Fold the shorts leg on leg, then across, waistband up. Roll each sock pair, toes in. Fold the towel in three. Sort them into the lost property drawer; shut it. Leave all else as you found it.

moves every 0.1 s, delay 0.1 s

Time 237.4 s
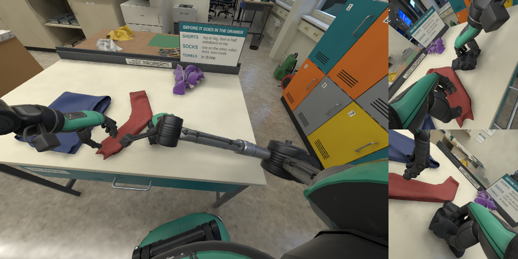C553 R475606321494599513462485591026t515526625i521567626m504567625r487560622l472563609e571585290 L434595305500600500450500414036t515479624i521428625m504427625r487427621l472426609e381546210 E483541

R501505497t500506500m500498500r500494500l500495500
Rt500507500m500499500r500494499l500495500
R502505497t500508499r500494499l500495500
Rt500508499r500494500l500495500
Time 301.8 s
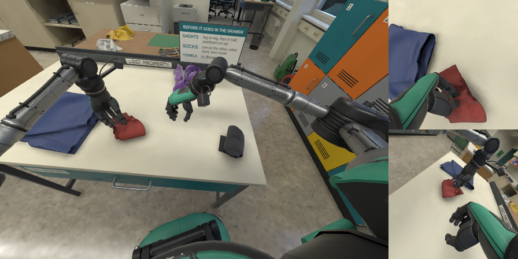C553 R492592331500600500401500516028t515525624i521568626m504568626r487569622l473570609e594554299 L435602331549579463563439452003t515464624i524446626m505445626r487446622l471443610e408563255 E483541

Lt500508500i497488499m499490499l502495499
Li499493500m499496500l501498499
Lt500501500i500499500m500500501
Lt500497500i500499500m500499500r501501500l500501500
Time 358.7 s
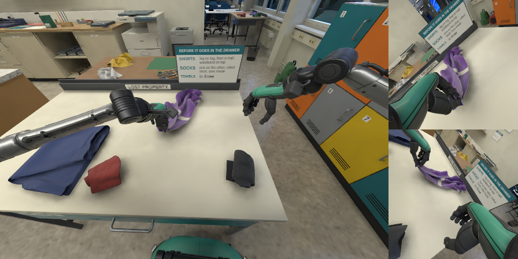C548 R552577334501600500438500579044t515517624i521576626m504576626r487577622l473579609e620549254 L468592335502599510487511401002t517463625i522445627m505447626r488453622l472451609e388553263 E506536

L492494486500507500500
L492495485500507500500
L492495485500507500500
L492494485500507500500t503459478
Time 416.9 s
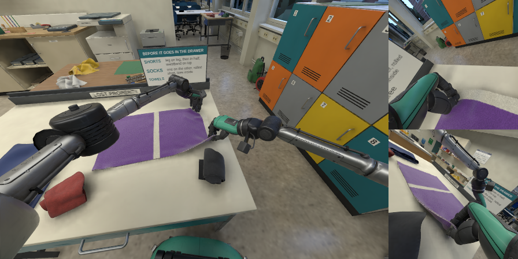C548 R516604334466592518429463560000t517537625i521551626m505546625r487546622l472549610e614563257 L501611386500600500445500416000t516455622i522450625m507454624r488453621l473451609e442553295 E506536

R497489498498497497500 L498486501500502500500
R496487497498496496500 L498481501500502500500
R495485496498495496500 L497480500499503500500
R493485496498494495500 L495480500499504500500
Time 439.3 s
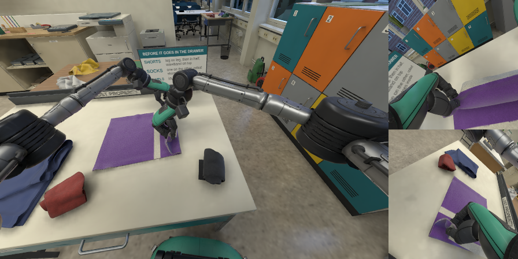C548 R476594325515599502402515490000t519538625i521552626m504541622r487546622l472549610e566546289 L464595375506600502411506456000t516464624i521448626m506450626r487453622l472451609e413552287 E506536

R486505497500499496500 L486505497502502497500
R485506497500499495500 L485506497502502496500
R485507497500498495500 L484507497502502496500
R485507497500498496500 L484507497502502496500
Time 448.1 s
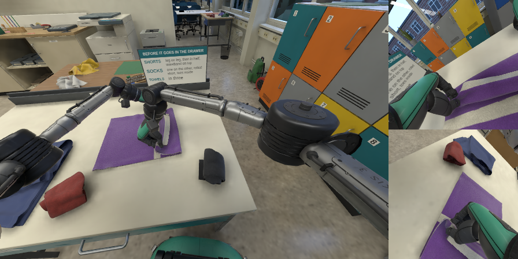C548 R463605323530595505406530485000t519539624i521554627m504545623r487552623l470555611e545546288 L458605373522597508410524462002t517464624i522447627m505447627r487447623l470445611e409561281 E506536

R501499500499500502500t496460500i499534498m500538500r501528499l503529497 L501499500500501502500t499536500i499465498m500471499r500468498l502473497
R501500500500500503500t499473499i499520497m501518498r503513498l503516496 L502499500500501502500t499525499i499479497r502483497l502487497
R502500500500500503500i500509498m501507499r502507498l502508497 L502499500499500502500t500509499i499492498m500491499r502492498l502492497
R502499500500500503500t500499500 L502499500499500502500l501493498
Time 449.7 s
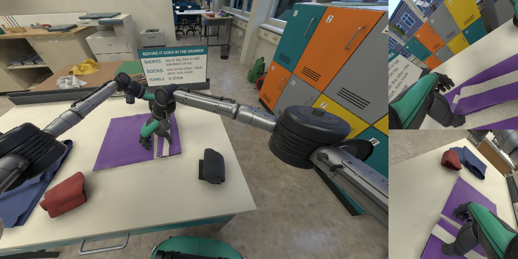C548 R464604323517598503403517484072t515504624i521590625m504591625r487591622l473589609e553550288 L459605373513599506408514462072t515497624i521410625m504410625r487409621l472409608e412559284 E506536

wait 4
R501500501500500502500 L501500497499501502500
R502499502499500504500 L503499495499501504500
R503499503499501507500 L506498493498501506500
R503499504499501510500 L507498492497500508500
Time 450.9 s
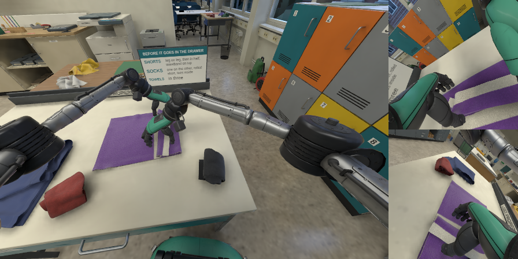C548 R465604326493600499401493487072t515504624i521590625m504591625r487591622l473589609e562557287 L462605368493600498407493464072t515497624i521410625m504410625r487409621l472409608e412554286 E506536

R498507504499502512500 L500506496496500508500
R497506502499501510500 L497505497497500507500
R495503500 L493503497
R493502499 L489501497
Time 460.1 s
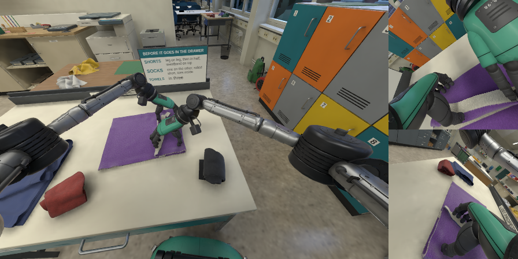C548 R471609327490599498402490483092t516493623i521599624m505602623r487591622l473592608e566560286 L465609365491600498405491470088t515500624i521397623m504398623r487408622l473408608e413557285 E506536

R497501500501500499500i500502501m500502502r500510499l500508496 L497500499500500499500i499490496m500483497l500490495
R496500499t501493496i500502500m500497502r500506499l499507496 L497500499500500499500i499504502m500491499r500494500l499493497e495497498
R496499499500500499500t500501500l499506497 L497500499500500499500t500501500i500509504m500508504
R496499499t499511506l499506497 L496499499i500509504m500515505
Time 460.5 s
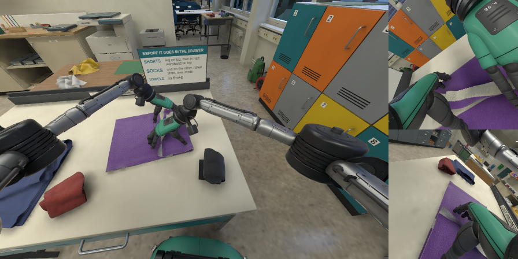C548 R470609326491600499402491483096t517472616i521605624m504608625r487606621l473600605e565559286 L464609364493600498405493470096t515512623i521387621m504377620r487394622l472397603e411556284 E506536

R496499500500500499500t499514507 L496499499500500499500m500514504
R497500499t499512505 L496500498m500510503
R497500499501500499500t499508503 L497500498501500499500i500501501m500507502
R496500499t500506502 L497500499
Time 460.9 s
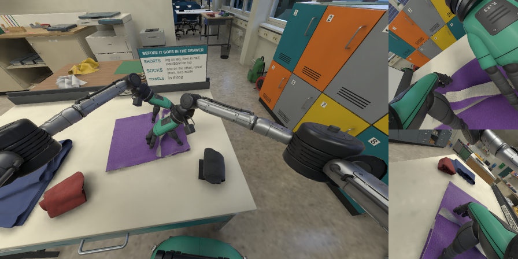C548 R468609326493600499402493483096t515485622i521605624m504607625r487607621l472605602e563559286 L463609364494600498405494470096t515512623i521394624m504393625r487393622l472395602e410556283 E506536

R496500500500500499500 L496501499500500499500
R496500500 L496501499
R496500499500500499500t500503501e496495501 L496501499
R497501499 L497500499m500501500
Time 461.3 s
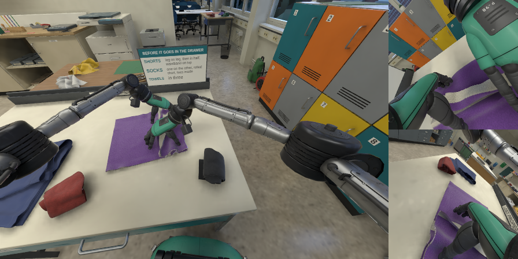C548 R467609326495600499402495483096t515488623i521605624m504607625r487607621l472605602e561558286 L461609363496600499405496470096t515512623i521394624m504395626r487393622l472395602e409556283 E506536

R497500499500500499500 L497500499500500499500
R497501499 L496500499m499500500
R496500500t500501500 L496500499
R496500500 L496500499
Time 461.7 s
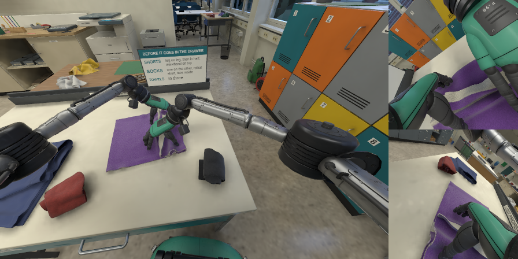C548 R466610326496600499402496483096t515489623i521605624m504607625r487607621l472605602e560557287 L460609363497600499405497471096t515512623i521394624m504395626r487393622l472395602e408557282 E506536

R496500499501500500500 L497500499m500499500
R497500499501500499500t501500500 L497500499
R496500499 L497500499500500499500
R496500500 L497500499
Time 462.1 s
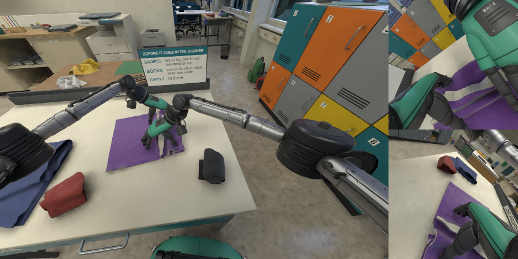C548 R464610326497600500401497483096t515489623i521605624m504607625r487607621l472605602e558557287 L458609363497600499405497470096t515512623i521394624m503393625r487393622l472395602e407557281 E506536

R497500500 L497500499m501501500
R498500500 L498500499
hold
R500500499
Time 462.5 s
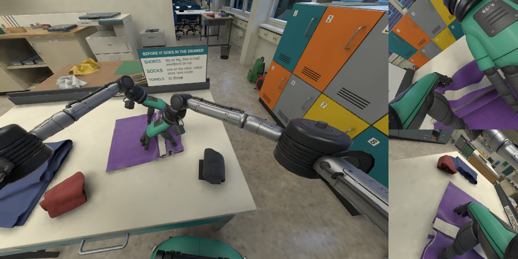C548 R463610326497600500401497483096t515488623i521605624m504607625r487607621l472605602e557557287 L458609362498600499405498470096t515512623i521394624m504394625r487393622l472395602e406557281 E506536

Rt500501500
hold
R500500500t500501500
Rt500502500
hold
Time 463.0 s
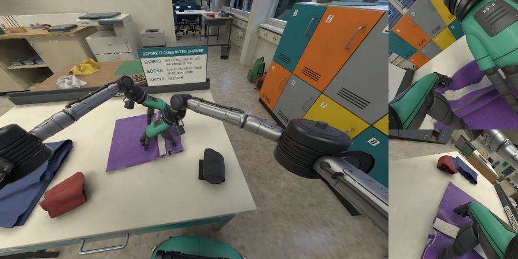C548 R463610325497600500401497483096t515488623i521605624m504607625r487607621l472605602e558557287 L457609362498600499405498470096t515512623i521394624m504394625r487393622l472395602e406557281 E506536

Rt500502500
Rt500503500
hold
Rt501502501
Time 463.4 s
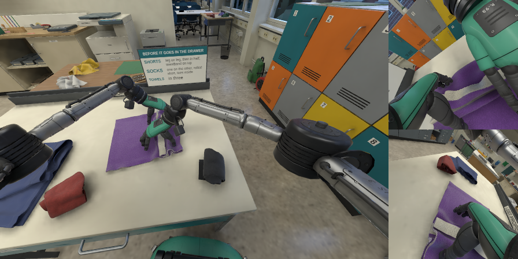C548 R463610325497600500401497483096t515491623i521605624m504607625r487607621l472605602e558557287 L457609362498600499404498470096t515512623i521394624m504394625r487393622l472395602e406557281 E506536

Lm499500500
hold
hold
hold
hold
hold
hold
Lm501500500
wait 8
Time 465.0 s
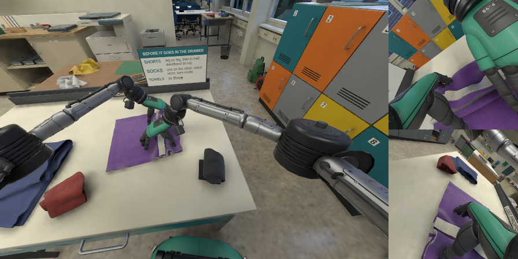C548 R463610325497600500402497483096t516492624i521605624m504607625r487607621l472605602e558557287 L457609362498600499404498470096t515512623i521394624m504394625r487393622l472395602e406557281 E506536

Lm499500500
hold
hold
hold
hold
hold
Lm500501500
hold
Lm501501500
hold
Rt501500500
hold
hold
hold
hold
hold
hold
Lm499500500
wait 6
R500499500499500501500t500500499 L500499500500500501500m500500501
R501498500499500502500 L501498500500500503500
R502497500499500504500 L502497500499500504500
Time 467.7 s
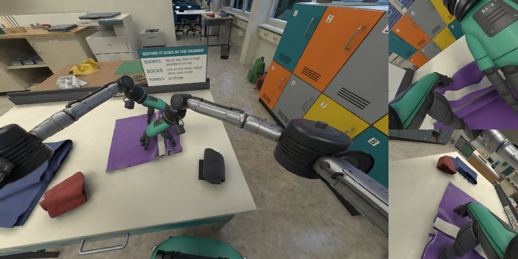C548 R463609326496600499402496483096t516492623i521605624m504607625r487607621l472605602e558557287 L458609362496600499405496471096t515512623i521394624m504393626r487393622l472395602e407557281 E506536

R503496500500501505500 L502497500499500505500m501500500
R503496500499501507500t500498501 L503496501499500507500
R504496500499500507500t499496501 L504496500498500508500
R505497501499500506500 L505497500498499506500
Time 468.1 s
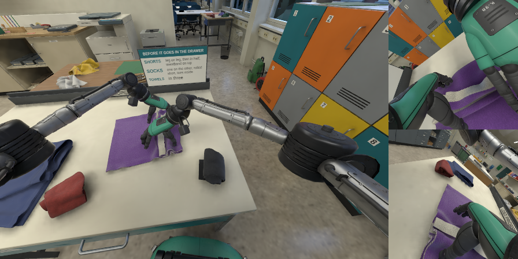C548 R464608326487599498402487484096t515489623i521605624m504607625r487607621l472605602e562560286 L458608362487599496405487471096t515512623i521394624m504393626r487393622l472395602e409555283 E506536

R506498501499500504500 L505498501499499504500
R507499501 L506499501m500501499
R509499502500500501500 L507499502
R511499503 L509500502500500501500
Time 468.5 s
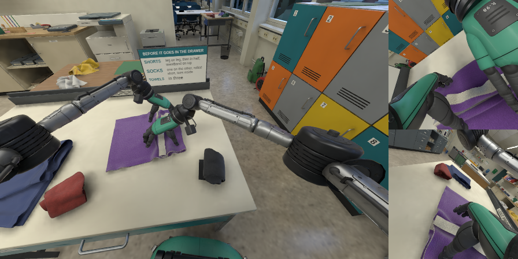C548 R467607326484599497403483484096t515488623i521605624m504607625r487607621l472605602e565561285 L461607363484599495406483470096t515512623i521394624m505394625r487393622l472395602e411554285 E506536

R513499503500500501500 L511500502
R514500503 L513499503
R516500504 L514499503
R515500504 L514500503500501501500
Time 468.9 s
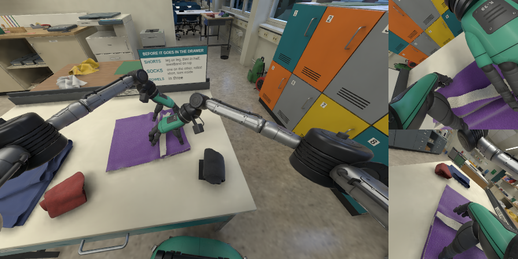C548 R473607328483598497403482484096t515488623i521605624m504607625r487607621l472605602e569562284 L466607364483598495406482470096t515512623i521394624m505394625r487393622l472395602e415554287 E506536

R515500504e510498499 L512500503
R511500503500500501500e508498500 L510499502
R509499503t501499500 L507499502
hold
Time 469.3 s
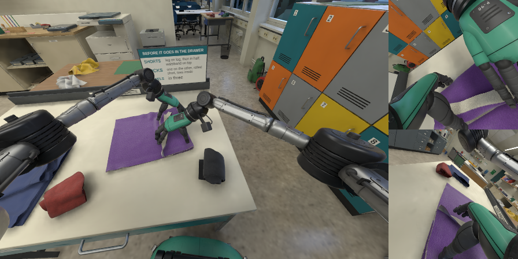C548 R477607329482598497403482484096t515489623i521605624m504607625r487607621l472605602e572561284 L469607365482598495406481471096t515512623i521394624m505394625r487393622l472395602e418554289 E506536

hold
Rt500499500
hold
hold
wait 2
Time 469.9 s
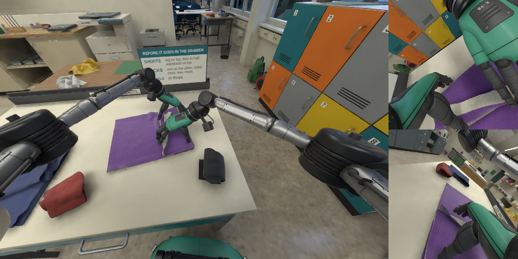C548 R478607330482598497403482484096t515488623i521605624m504607625r487607621l472605602e573561284 L470607366482598495406482471096t515512623i521394624m505394625r487393622l472395602e419554289 E506536

hold
hold
hold
Rt500501500
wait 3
Rt500499500
hold
hold
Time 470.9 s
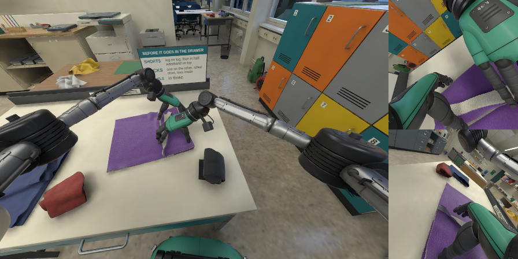C548 R478607330482598497403482484096t515487623i521605624m504607625r487607621l472605602e573561284 L470607366482598495406482471096t515512623i521394624m505394625r487393622l472395602e419554289 E506536

hold
hold
hold
hold
hold
hold
Rt499500500
hold
hold
hold
hold
hold
hold
Rt501500500
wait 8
L500497499
L500494499
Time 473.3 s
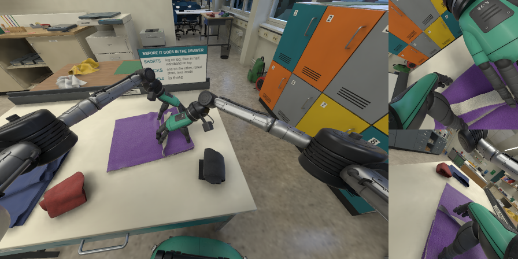C548 R478607330482598497403482484096t515488623i521605624m504607625r487607621l472605602e573561284 L470607365482598495406482471096t515512623i521394624m505394625r487393622l472395602e419554289 E506536

L499492499499499500500
L497491498
L495494498
L493498498
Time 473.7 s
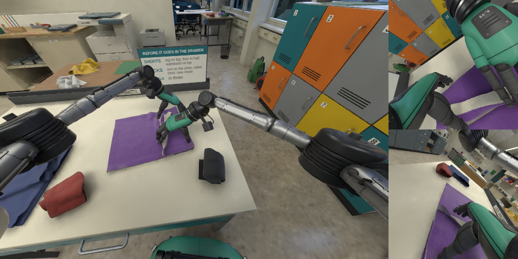C548 R478607330482598497403482484096t515488623i521605624m504607625r487607621l472605602e573561284 L469604365482598494406481470096t515512623i521394624m505394625r487393622l472395602e417552289 E506536

L490501497
L487501497
L485502497
L485502497
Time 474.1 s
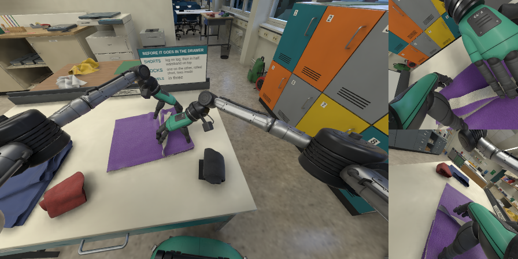C548 R478607330482598497403482484096t515488623i521605624m504607625r487607621l472605602e573561284 L465604364482598494406481470096t515512623i521394624m505394625r487393622l472395602e415553287 E506536

L485501497e490497495
L486500497
L486500497
L486501497
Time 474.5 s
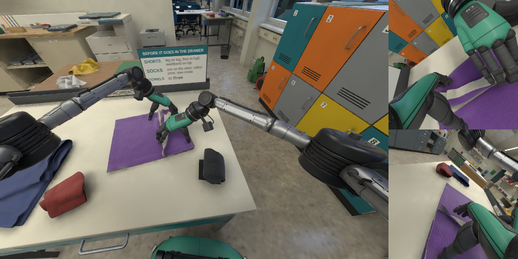C548 R478607330482598497403482484096t515488623i521605624m504607625r487607621l472605602e573561284 L459605363482598494406481470096t515512623i521394624m505394625r487393622l472395602e410553285 E506536

L486500497
L487500496
L487500496
Rt499500500 L487500496
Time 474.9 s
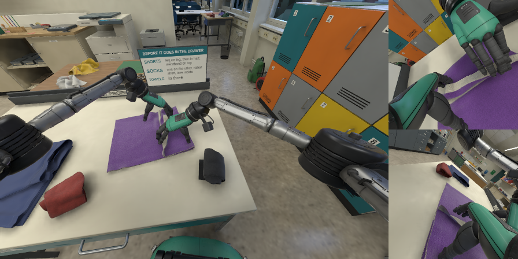C548 R478607330482598497403482484096t515488623i521605624m504607625r487607621l472605602e573561284 L454605361482598494406481470096t515512623i521394624m505394625r487393622l472395602e408553283 E506536

L487500496
L487500496
L487500496
L486500496
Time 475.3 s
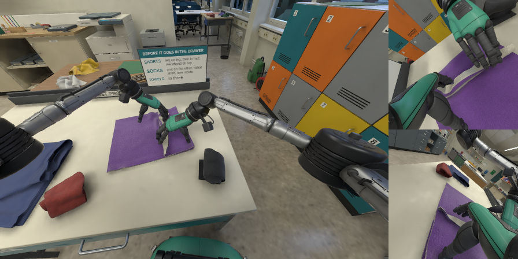C548 R478607330482598497403482484096t515488623i521605624m504607625r487607621l472605602e573561284 L448605359482598494406481470096t515512623i521394624m505394625r487393622l472395602e403553280 E506536

L486500497
L487500497
L487500497
L487499496
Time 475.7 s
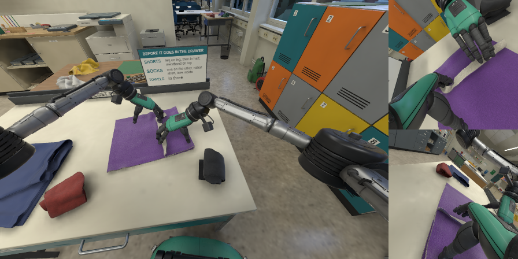C548 R478607330482598497403482484096t515488623i521605624m504607625r487607621l472605602e573561284 L442605358482598494406481470096t515512623i521394624m505394625r487393622l472395602e401553278 E506536

L486499496
Rt501500500 L486500496
L487500497
L487500497
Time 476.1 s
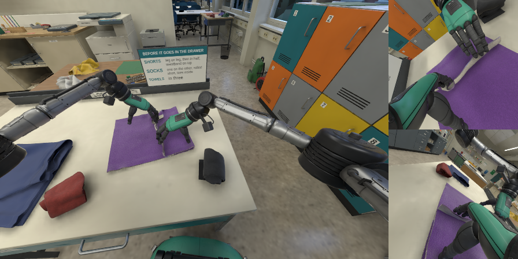C548 R478607330482598497403482484096t515488623i521605624m504607625r487607621l472605602e573561284 L437605357482598494406481470096t515512623i521394624m505394625r487393622l472395602e399552276 E506536

L488500497
L490500497
L492499498
L495499499
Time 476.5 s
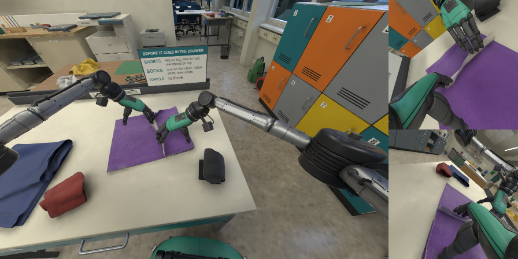C548 R478607330482598497403482484096t515488623i521605624m504607625r487607621l472605602e573561284 L432605355482598494406481470096t515512623i521394624m505394625r487393622l472395602e397552274 E506536

L497499499
hold
L500500500
hold
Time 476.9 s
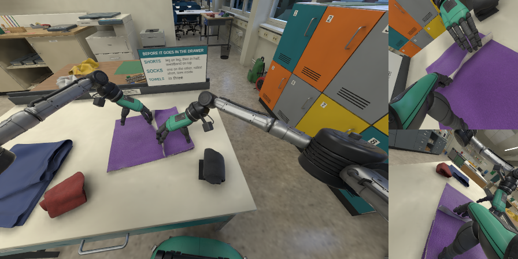C548 R478607330482598497403482484096t515488623i521605624m504607625r487607621l472605602e573561284 L431605355482598494406481470096t515512623i521394624m505394625r487393622l472395602e396552273 E506536

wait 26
R499499499 L498497500
R498497498 L496495500500500499500
R496495498500500499500 L494493500501500498500
R495495498 L492492500501500498500e495494497
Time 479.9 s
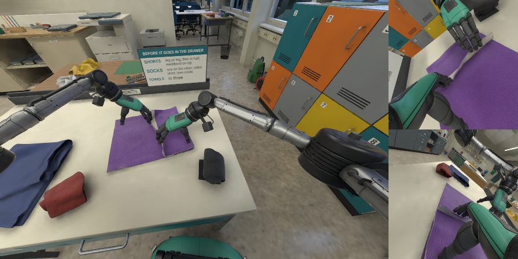C548 R477606329482598497403482484096t515488623i521605624m504607625r487607621l472605602e573561284 L430604355483598494406482470096t515512623i521394624m505394625r487393622l472395602e395552273 E506536

R493495497 L491491500501500497500
R491496496500500499500 L490491500501500497500
R489497496 L492492500
R489499495500499500500 L492494501500500499500
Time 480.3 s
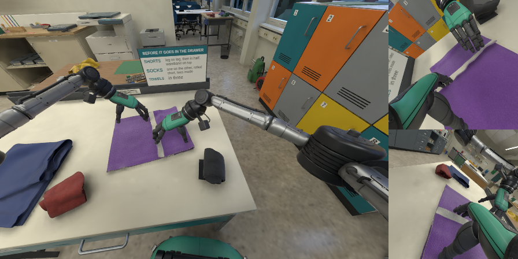C548 R474604328484599497403483484096t516488623i521605624m504607625r487607621l472605602e570560285 L426601355487599496406486470096t515512623i521394624m505394625r487393622l472395602e394550271 E506536

R488500495 L493495501500500498500
R486500495500499500500 L494496501
R485500495500499500500 L494497501500500499500
R485500494 L495497501501500499500
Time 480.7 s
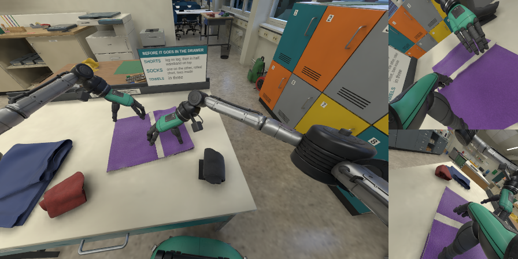C548 R469604326484599497403483483096t516488623i521605624m504607625r487607621l472605602e566560285 L424599355489599496405488470096t515512623i521394624m505394625r487393622l472395602e394549271 E506536

R485501494500499500500 L495497501501500499500
R485501494 L494497501500500499500
R484500495500499500500 L494496501500500498500
R485500495 L494496501
